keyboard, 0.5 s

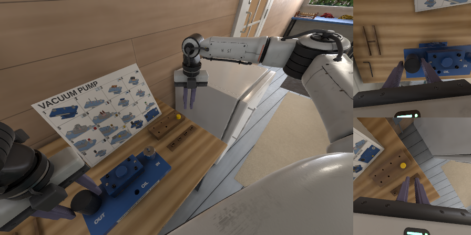R 55 395 460, 0 100 0, 100 0 2, 17. L -240 388 75, 0 100 0, 63 0 77, 56. Base. Camera 1314, 0 72 70, 100 0 0

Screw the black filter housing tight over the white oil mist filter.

L> q50
